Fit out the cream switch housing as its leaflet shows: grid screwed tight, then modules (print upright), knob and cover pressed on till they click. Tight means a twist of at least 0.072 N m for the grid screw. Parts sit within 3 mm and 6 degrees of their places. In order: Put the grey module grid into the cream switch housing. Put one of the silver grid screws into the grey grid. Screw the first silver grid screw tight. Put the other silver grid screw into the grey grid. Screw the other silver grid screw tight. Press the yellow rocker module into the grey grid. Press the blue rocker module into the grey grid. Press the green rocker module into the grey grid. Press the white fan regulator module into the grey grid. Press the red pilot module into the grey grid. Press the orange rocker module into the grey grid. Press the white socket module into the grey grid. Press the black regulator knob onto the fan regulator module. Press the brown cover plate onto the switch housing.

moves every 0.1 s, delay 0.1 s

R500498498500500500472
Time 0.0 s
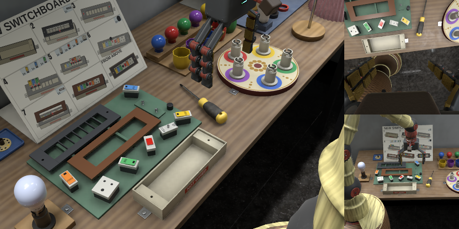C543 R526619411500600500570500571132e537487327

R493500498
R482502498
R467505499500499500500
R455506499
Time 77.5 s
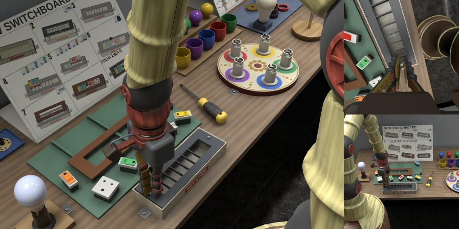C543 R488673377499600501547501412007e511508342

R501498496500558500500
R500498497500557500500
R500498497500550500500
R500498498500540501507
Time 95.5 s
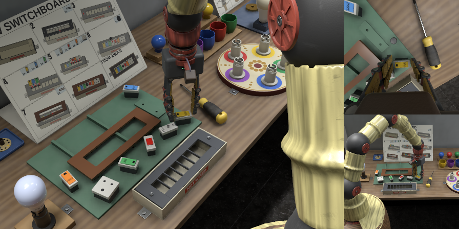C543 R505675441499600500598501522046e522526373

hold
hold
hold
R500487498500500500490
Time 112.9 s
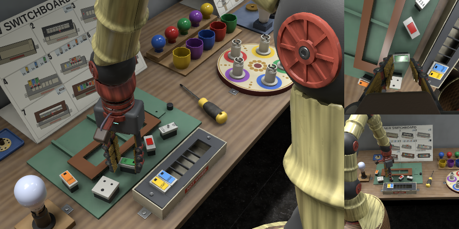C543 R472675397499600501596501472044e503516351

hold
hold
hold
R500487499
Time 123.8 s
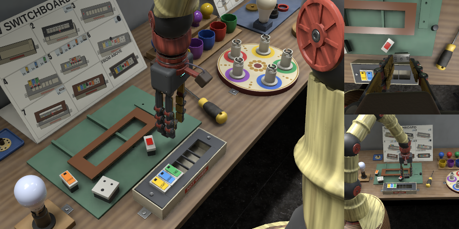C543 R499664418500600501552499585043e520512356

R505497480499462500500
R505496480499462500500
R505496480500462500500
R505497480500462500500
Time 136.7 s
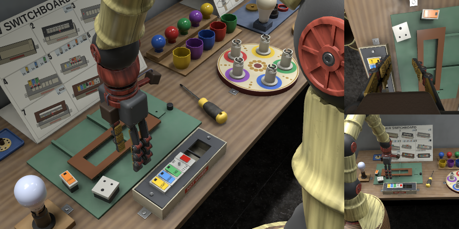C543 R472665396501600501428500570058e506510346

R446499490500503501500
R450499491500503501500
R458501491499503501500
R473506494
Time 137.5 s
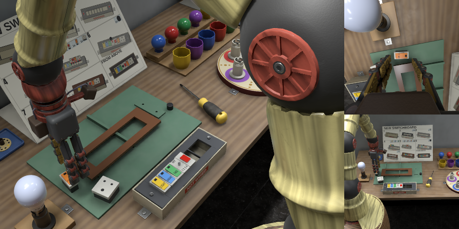C543 R442669391500600501433499575058e489517344

hold
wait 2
R502499501
R503499501
hold
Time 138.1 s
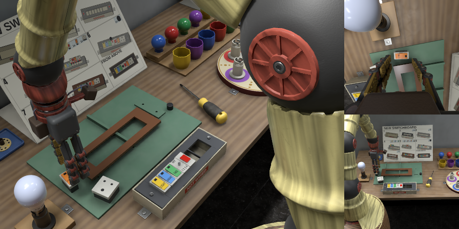C543 R442669391500600501433499574058e489518345

hold
hold
R501503499
R500508499
R500511499
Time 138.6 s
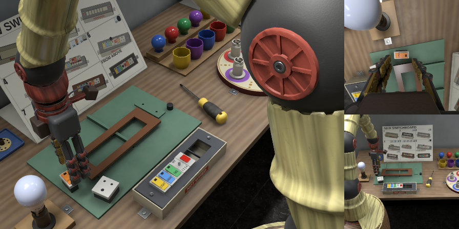C543 R442670391500600501433499574058e489518345

R500509500500500501480
R502506500
R502503500
hold
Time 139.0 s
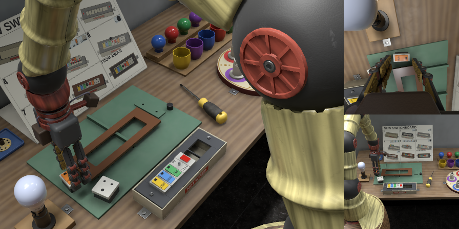C543 R442674391499600501433499574058e487521346

hold
hold
hold
hold
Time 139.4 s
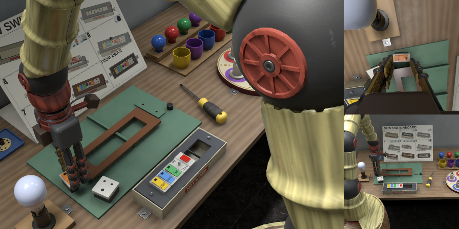C543 R442675391499600501433499574044e487521347

hold
R501487500500500500490
R502475500
R508466502
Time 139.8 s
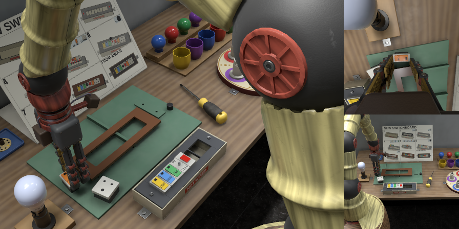C543 R442674391499600501433499574044e488520346

R518467503
R532476507499498500500
R545488511499497499500
R553496513500497499500
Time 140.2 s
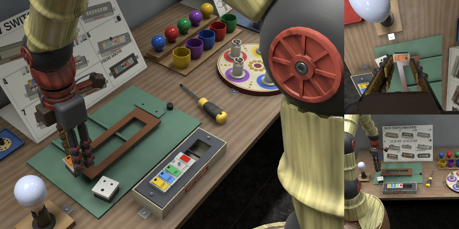C543 R448661392499600501433498574043e496512342

R554498513500497499500
R555498512500496499500
R555499512500496499500
R555499512501497499500
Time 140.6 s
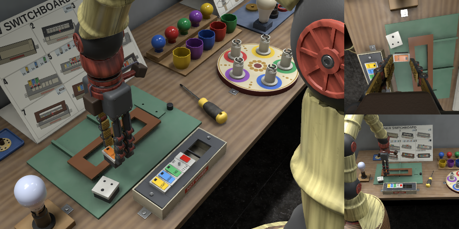C543 R470661397499600500429499570043e507508344

R555499512500497499500
R554498513500497499500
R553499512500497499500
R549499511501497499500
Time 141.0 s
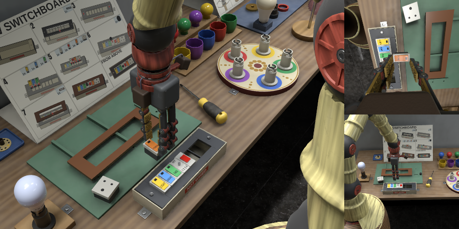C543 R493661402499600500426499567043e518506347

R543500510501497499500
R529505506
R516510503500499499500
R506508501
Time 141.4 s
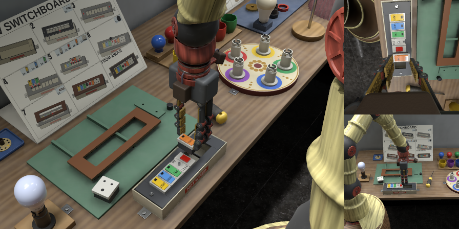C543 R510662406499600500424499564043e526506349

hold
hold
hold
hold
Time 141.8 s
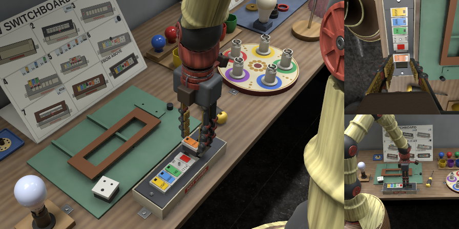C543 R512664407500600500423500564043e527507351

hold
R499499498
R499498497
hold
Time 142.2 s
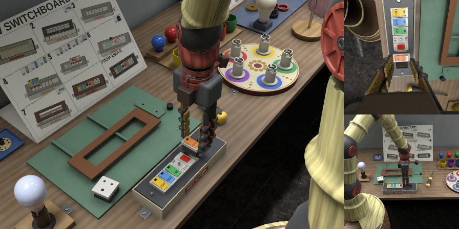C543 R512664407500600500423500564043e527507351

R500498498
hold
R500500499
R500504499
R500510499501499500500
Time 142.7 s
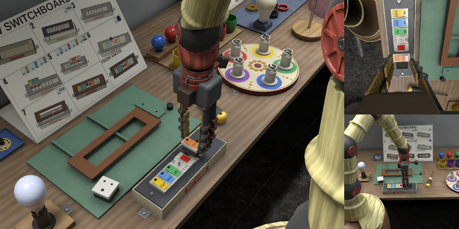C543 R512664406500600500423500564043e527507350

R500513499
R500512499
R500511499
R501514499
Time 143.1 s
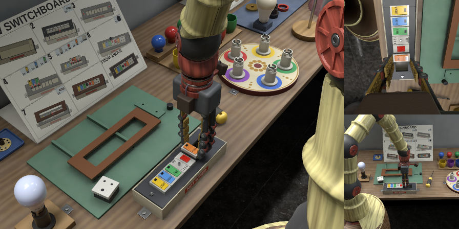C543 R511669406500600501423499563043e526510353

R500517499
R500516499
R500516498
hold
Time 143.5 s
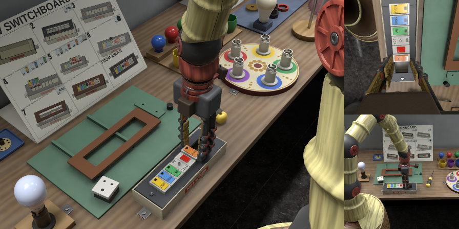C543 R512672406499600500423499563043e525513356

R501503498
R501498498
R501497498
hold
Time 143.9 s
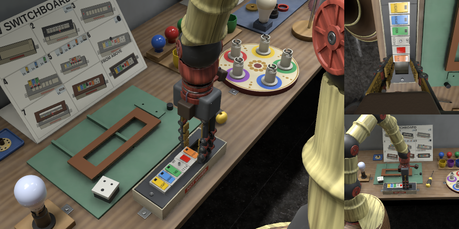C543 R512673406499600501423499563043e525513356

R500497499
hold
R500497499500500499514
hold
hold
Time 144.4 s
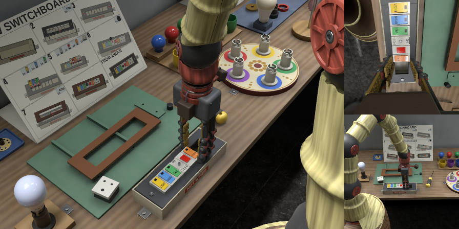C543 R512673406499600501423499563043e525513356

hold
hold
hold
hold
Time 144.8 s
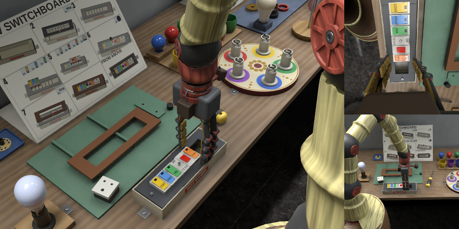C543 R512673406500600501423500563057e525513355

hold
R498489497500502500500
R493480495500506500500
R480481490500515500500
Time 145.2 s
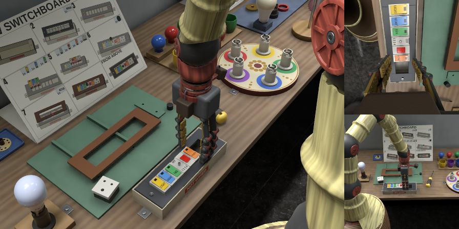C543 R511670406500600500424500565057e525512355

R468490483500525500500
R458496479500532500500
R453498477500536501500
R451499476500539501500
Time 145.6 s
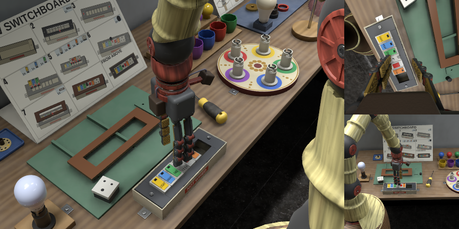C543 R497667400500600501453500588057e519508349

R451499476500539501500
R451499476500539501500
R451499476500539501500
R454499477500536501500
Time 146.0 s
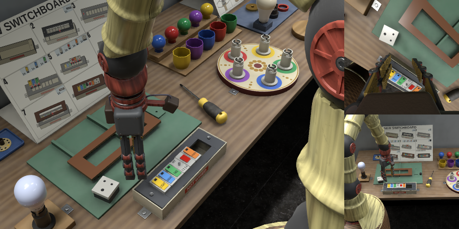C543 R476667390500600501507499600057e509509344

R460499481499531501500
R472504487499522501500
R485508492499513501500
R495507496500506501500
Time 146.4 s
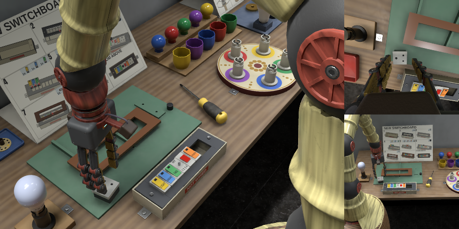C543 R461668383501600501544499590057e500510340

hold
hold
hold
R501499501
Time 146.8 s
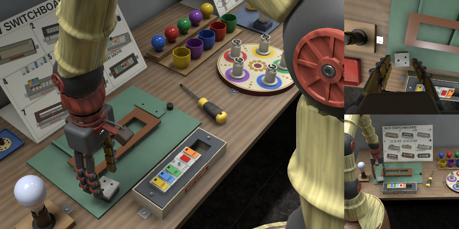C543 R460669383500600501547499588057e498511341

hold
R501499501
R502499502
hold
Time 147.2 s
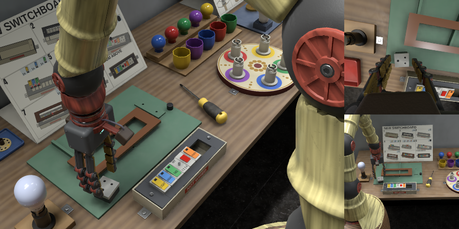C543 R460670383500600501547499588057e498512341

hold
hold
R500504499
R500509499500500501500
R501511499
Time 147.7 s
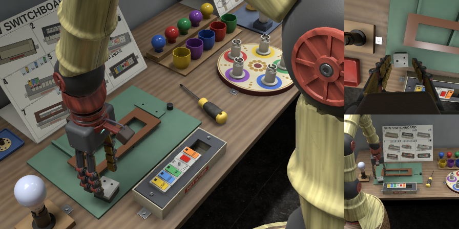C543 R460670384500600501547499588057e498512342

R501509500500500500480
R501506499500500500500
R501503499
hold
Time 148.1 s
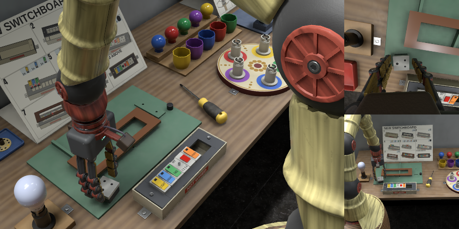C543 R460675384500600501547500588057e496515344

hold
hold
hold
hold
